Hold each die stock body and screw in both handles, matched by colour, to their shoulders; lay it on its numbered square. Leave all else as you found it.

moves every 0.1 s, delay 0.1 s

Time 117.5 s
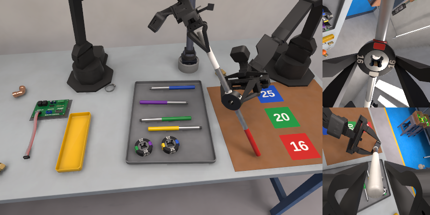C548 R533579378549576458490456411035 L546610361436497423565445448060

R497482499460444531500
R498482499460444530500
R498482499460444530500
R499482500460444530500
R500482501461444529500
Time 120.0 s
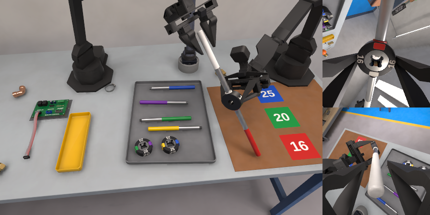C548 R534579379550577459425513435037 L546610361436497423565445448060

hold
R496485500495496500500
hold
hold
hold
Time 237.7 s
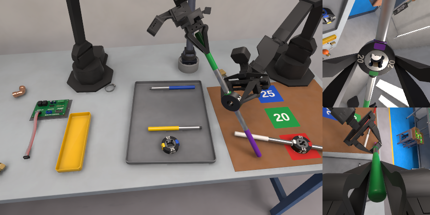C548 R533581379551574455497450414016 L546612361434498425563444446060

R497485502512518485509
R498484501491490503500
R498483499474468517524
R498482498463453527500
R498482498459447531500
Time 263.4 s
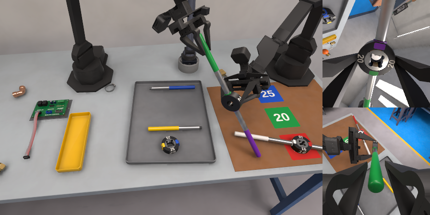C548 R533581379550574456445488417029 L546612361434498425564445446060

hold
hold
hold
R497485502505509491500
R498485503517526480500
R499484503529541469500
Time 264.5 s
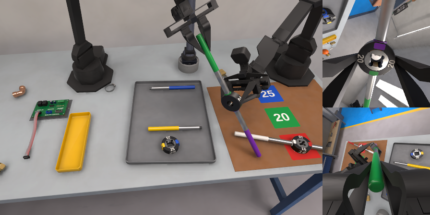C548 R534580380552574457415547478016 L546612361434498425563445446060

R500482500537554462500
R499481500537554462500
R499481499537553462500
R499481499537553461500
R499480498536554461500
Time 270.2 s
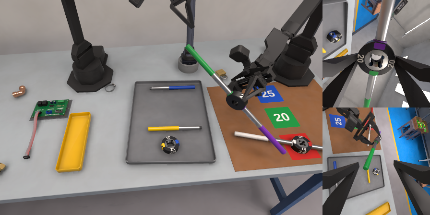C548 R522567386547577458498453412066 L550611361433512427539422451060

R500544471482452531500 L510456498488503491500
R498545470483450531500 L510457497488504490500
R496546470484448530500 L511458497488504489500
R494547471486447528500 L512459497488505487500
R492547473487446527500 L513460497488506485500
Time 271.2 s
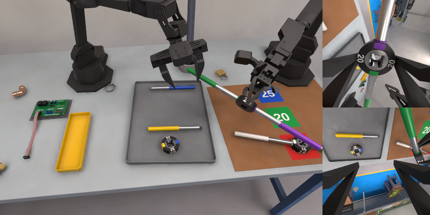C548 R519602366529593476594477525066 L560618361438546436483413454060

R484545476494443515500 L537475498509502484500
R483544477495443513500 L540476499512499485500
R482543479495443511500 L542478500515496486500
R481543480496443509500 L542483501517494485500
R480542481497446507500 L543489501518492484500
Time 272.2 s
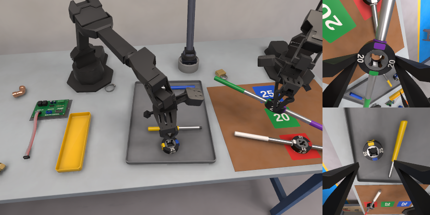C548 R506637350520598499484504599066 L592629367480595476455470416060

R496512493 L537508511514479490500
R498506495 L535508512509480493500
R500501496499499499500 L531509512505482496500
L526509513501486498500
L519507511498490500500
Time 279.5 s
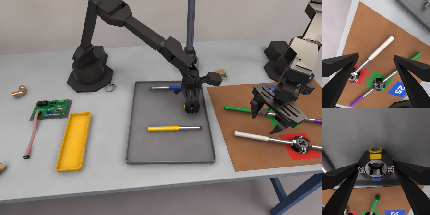C548 R531656393522598495499506600059 L579632352499600500451500587066

hold
hold
R504487498499500497500
R507475496498500495510
R507472495497500494500
hold
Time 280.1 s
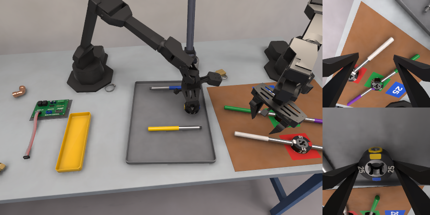C548 R531656393522598495499506600065 L578632351499600500449499586066

hold
R507472495
R507470495 L497494498
R507467495
R508462495
R508455494
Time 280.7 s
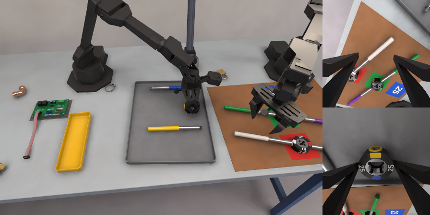C548 R532655393522597494499506600066 L578632351499600500449499586066

R507448490497500495500
R503443485497500496500
R496443478497501498500
R489446471496501499500
R478451464496501501500
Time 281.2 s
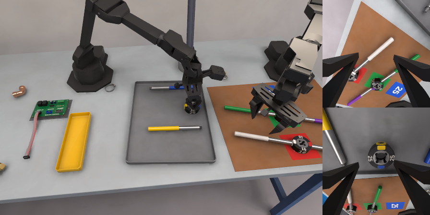C548 R531646390520598495499506600066 L578632351499600500449499586066

R468457458497501502467
R458464456498501504500
R452472458499501506500
R452483462499501506500
R457492466500501506500
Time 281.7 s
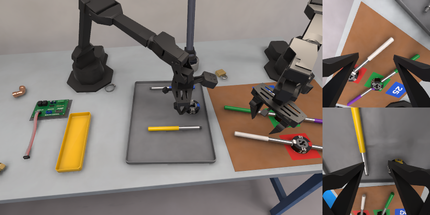C548 R517641376509600495499505600040 L578632351499600500449499586066

R466499473500501504500
R475503479
R484506486499501501500
R491506491
R495503495499500500500
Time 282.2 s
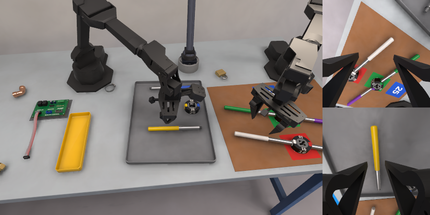C548 R506643367503600496500504600033 L578632351499600500449499586066

R498501497
hold
hold
R500501499
R500505500
R501511500500499500500
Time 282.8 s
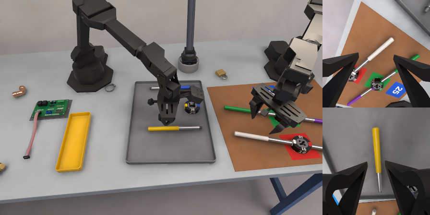C548 R505644366503600496500504600033 L578632351499600500449499586066

R501516501500498500500
R501520501
R501522501
R502521501
R502519501499500499500
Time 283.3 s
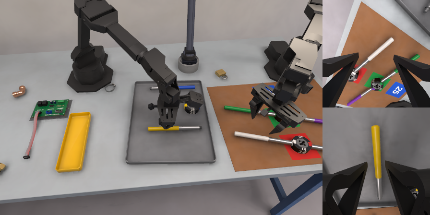C548 R505651366502600496499504600033 L578632351499600500449499586066

R502514501
R501509500
R501504500
hold
hold
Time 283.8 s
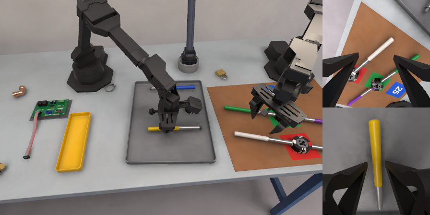C548 R505657367503600496499504600033 L578632351499600500449499586066

hold
R501499500500500500481
hold
hold
R502497499
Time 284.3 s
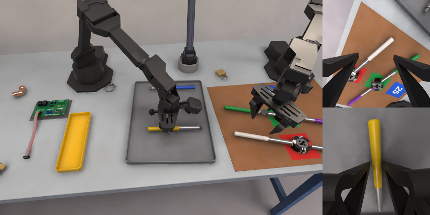C548 R505657367502600496499504600019 L578632351499600500449499586066

R502495499499500499500
R503483497497500497500
R503471495496500496500
R504463496495500495500
R506454496493500493500
R512442493491498490500
R518433492490494488500
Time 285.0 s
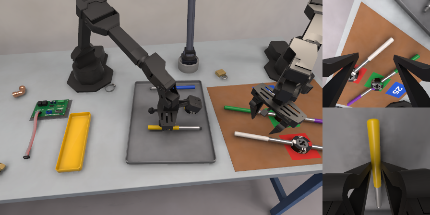C548 R505654367503600495499505600016 L578632351499600500449499586066

R523429491489489486500
R527424490489483484500
R531422492489477482500
R535423495490472481500
R538430499492468480500
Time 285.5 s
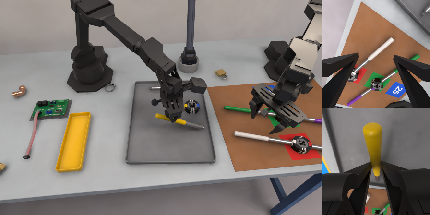C548 R512639365518598490480513597016 L578632351499600500449499586066

R540437504494466479500
R540443511497465479500
R537448515499467480500
R532454517500470481500
R526461517501475484500
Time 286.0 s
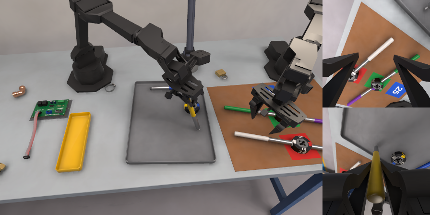C548 R526622369542591502442525578016 L578632351499600500449499586066

R519467514501482487500
R514472511501487490492
R509479506500493493492
R505484502500496495492
hold
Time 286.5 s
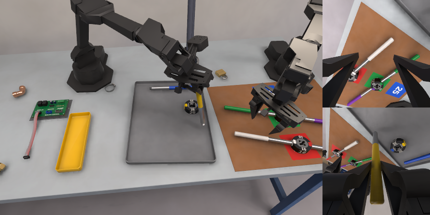C548 R532615374550585515430530564016 L578632351499600500449499586066

hold
hold
R501477500497500495500
R498469501495501494500
R496463502494501493500
R494458502493501492500
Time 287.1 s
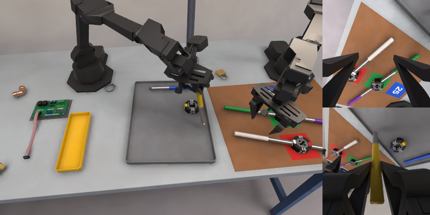C548 R532616374550585515429530564015 L578632351499600500449499586066

R492450502492501490500
R490447502491502489500
R488445503491502489500
R487443504490502489500
R486442505490502488500
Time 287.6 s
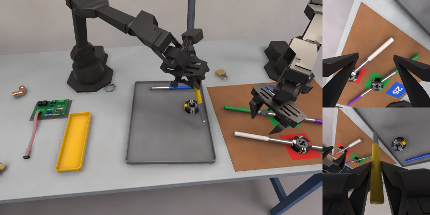C548 R529609374555583510432537563015 L578632351499600500449499586066

R485441505489502488500 L497494499
R484439505488503487500 L494494500498500501500
R482438505488503487500 L489494501498502501500
R482436505487503486500 L480494505498504501500
R481435505487503486500 L470495509498506501500
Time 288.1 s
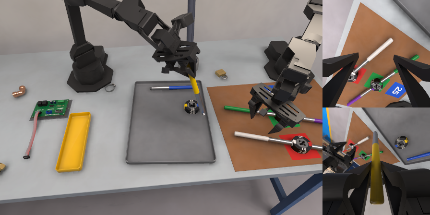C548 R524597375562578501438549561015 L577632352499600500449500586066

R480434506486503486500 L460496516498509501500
R479432506486503485500 L452497523498511500500
R478429507485503484500 L446498529498512500500
R477427507484503484500 L443499534498513500500
R476427507483503484500 L443500538498513501500
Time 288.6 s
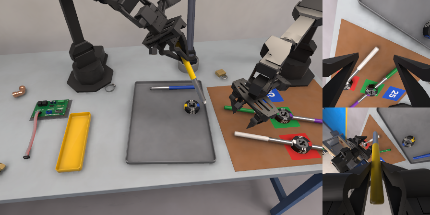C548 R518582375571569489447564556015 L562633359500600499460501592066

R475428507483502484500 L443500541498514501500
R476433507484501485500 L444500544498514501500
R478439506486501487500 L446500546498514501500
R482449507489501489500 L449501547498513501500
R485458507491501491500 L453502547498512501500
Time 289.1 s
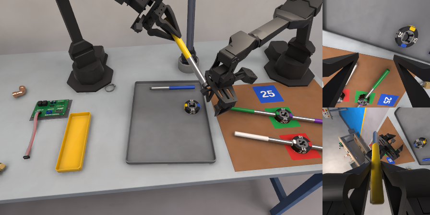C548 R512565375580556478457578545015 L541636374500600498477502597066

R489465507 L458505544498511500500
L464508539498510500500
L471510531
R493475508 L478510523499505501500
L485508515
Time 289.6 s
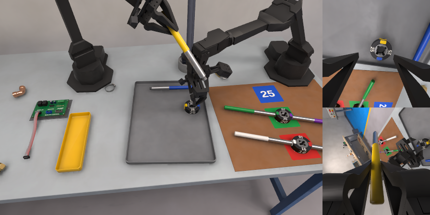C548 R511562375581553476460581543015 L527641390502600497490503599066

L490507509499502501500
hold
L496500503
hold
hold
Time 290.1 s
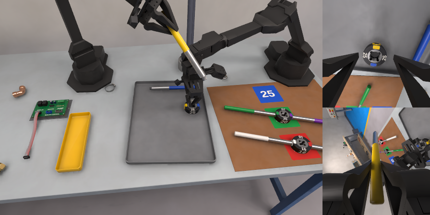C548 R510562375581553476460581543015 L525644393503600497492503600066

L498499499
L498503497499499502500
L498510497
L499515497499499502500
L501513496498500503500
L503507496498500504500
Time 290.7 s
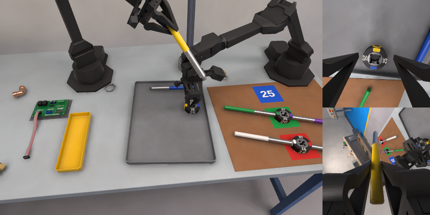C548 R510562375581553476460581543015 L524647392501600497492504600066

L505501496498501504500
L507492496498500505500
L506485496
L503479496497500506500
L500477497
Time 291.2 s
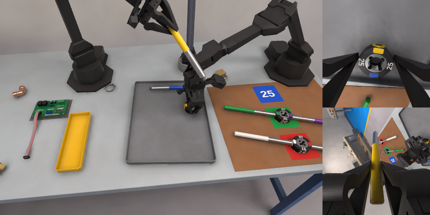C548 R510562375581553476460581543015 L527656392502600497492504600066

L498476497
hold
hold
hold
L496475497498500505460
L496475497498500505460
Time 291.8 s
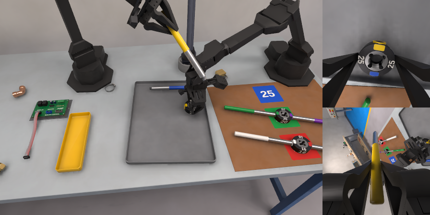C548 R510562375581553476460581543015 L528656392501600496492504600066

L496475497498500505460
L496475496498500505490
L494472496497500506490
L491467495497500506490
L489461495
L487455495
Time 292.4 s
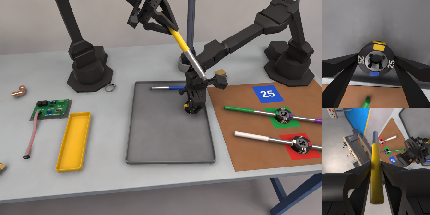C548 R510562375581553476460581543015 L528656392501600496492504600060

L487448495497500507500
L489440496497501508500
L492437498
L495437500498501507500
L500441502498500506500
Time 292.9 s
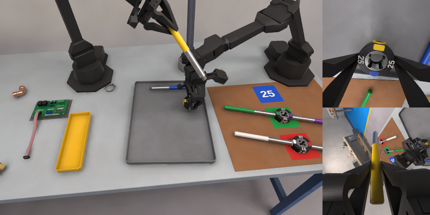C548 R510561375581553475460581543015 L527648391501600496493504600060

L506451504499500504500
L511458506499500502500
L514462507500500501500
L516465508500500500500
L517465509500500500500
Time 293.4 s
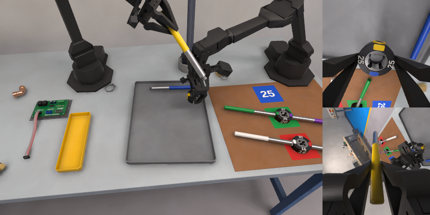C548 R510561375581553475460581543015 L531642393505600498493502600060

L518465509500500500500
L519465510500500500500
L519466509500500501500
L518467508500501502500
L514469504499501505500
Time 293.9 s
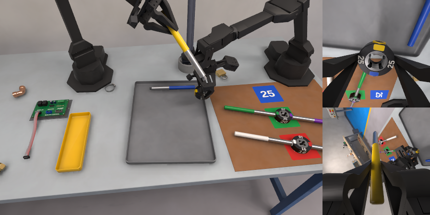C548 R510561375581553475460581543015 L539640397513599502493499600060

L509470498497502509500
L502472491495502514500
L494473483493502519500
L489472478492502523500
L485471474490502526500
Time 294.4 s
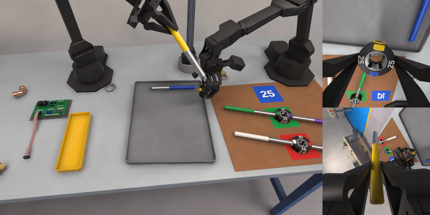C548 R510561375581553475460581543015 L541639396505600499496501600060

L484468472488502527500
L484465471487502527500
L485462471486502527500
L487460470486502527500
L488457470485501526500
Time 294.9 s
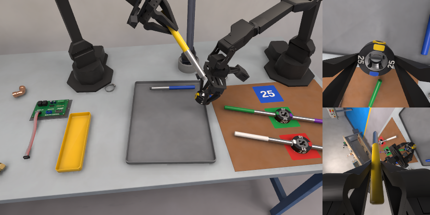C548 R510561375581553475460581543015 L536637386478597487497513599060

L490454469484501526500
L492451469483500526500
L495447469481500526500
L498444469480499526500
L501441470479499525500
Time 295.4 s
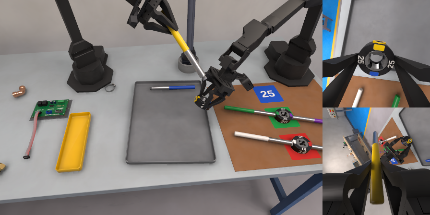C548 R510561375581553475460581543015 L533631375453584471494529595060

L504438470479499525500
L508436471478498525500
L513433472476497525500
L517431473475496525500
L522428475473495524500
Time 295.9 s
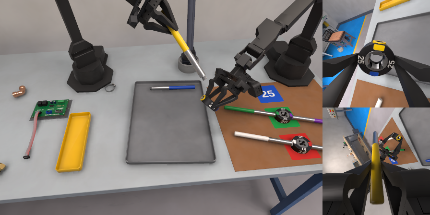C548 R510561375581553475460581543015 L535620364436560452482549585060

L526426476472494524500
L532424478471493523500
L537423482470492523500
L540425486471492521500
L540429491473492519500
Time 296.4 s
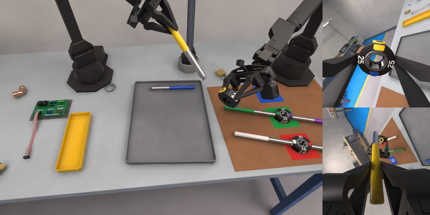C548 R510561375581553475460581543015 L545603355430525433463568564060

L536438496477493516500
L529447499482495513500
L522456501487496510500
hold
hold
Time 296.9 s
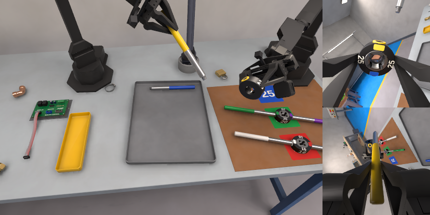C548 R510561375581553475460581543015 L554592353433502426451574546060

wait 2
R501481506497498496500 L506473503
R508484506497497497500 L505474503
R517483508498494497500 L504475503
R526484510498492498500
R533485511498491498500 L504476503496500504500
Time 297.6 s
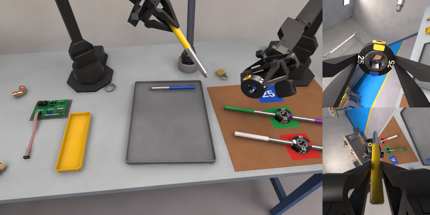C548 R512560376582552477460582542015 L555591353434500425450574545060

R538485512498491498500
R541486511498492498500
R541488510498494498500
R536489507498496497500
R529490505
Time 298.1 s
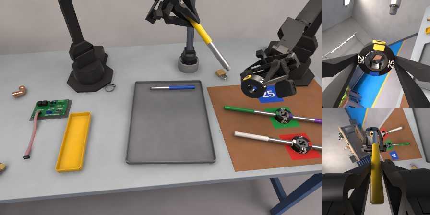C548 R525559379583553485455581537015 L555591353434500425450574545060

R520489502
R512488501
R506487501
hold
hold
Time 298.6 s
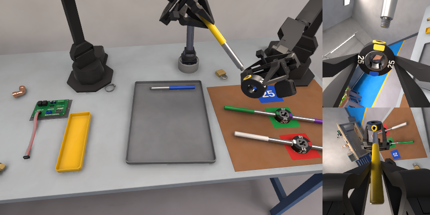C548 R533560380584553487454581536015 L555591353434500425450574545060

hold
R500487499 L502475504496500505500
R500488497498501496500 L501474505495501505500
R500489495498502496500
R500489494 L500474506
R500491494
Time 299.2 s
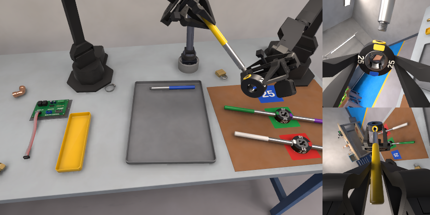C548 R534560379584552486455582536015 L555590353433499425449574544060

R500491495498501497500 L500475505495500505500
R500490496498501497500
L501475504
hold
hold
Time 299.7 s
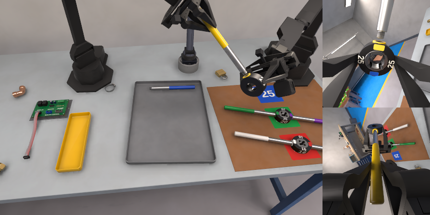C548 R534561377584552485456582537015 L554590353433498425449574544060

hold
R498485502
R498483503497500496500 L501476504
R498482504 L500475505495501505500
L499474506
L499473506495501506500
L499474506495501505500
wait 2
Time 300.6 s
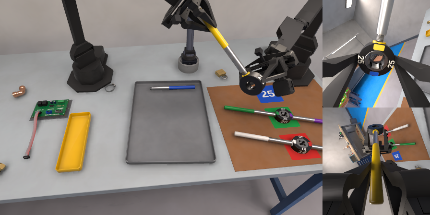C548 R534561377584552485456582537016 L554589354433497426448574544060

hold
R495480505503507491500
R494477505510516484500 L502476503
R492476504520529476500
R492476503528538470500
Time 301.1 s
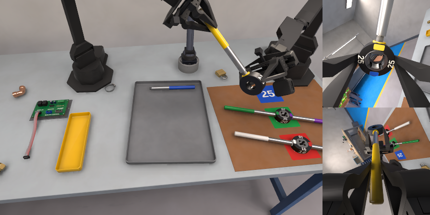C548 R535561377585548480465581547016 L554589354433497426448574543060

R491476502533542467500
R491477502534542466500
R493480501535542468500
R496484499536541469500
R497487497538541470500
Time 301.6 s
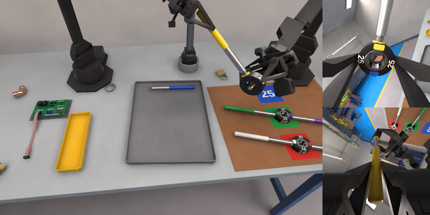C548 R535560377580536452532543585016 L554589354433497426449575543060

R497490494539541471500
R497491493542541470500
R496492493544540469500
R495494494546539468500
R495494494547537466500
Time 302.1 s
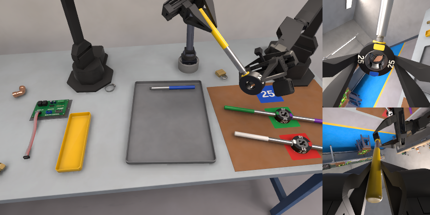C548 R534560376563544436577471556016 L554589354433497426449574543060

R495494496547536465500
R495494497547535463500
R494492499547533460500
R492488501546532457500
R493487502544534456500
